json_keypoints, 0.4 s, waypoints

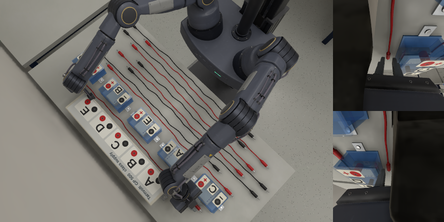R 641 -359 32, -14 -50 -86, 99 0 -16, 18. L 641 389 31, -8 60 -79, -99 0 11, 21. Base. Camera 690 268 1131, -20 -21 -96, -73 68 0
{"right": {"points": [657.1, -298.9, 134.3, 621.8, -358.9, 34.7, 659.3, -358.9, 28.6]}, "left": {"points": [650.6, 316.4, 126.7, 620.4, 388.6, 33.5, 661.0, 388.5, 29.2]}, "base": [0.0, 0.0, 0.000]}

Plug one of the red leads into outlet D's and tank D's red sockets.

{"right": {"points": [654.8, -300.4, 120.0, 619.6, -360.5, 20.4, 657.1, -360.4, 14.3]}, "left": {"points": [649.3, 317.4, 112.3, 619.2, 389.7, 19.1, 659.8, 389.5, 14.8]}, "base": [0.0, 0.2, 0.000]}
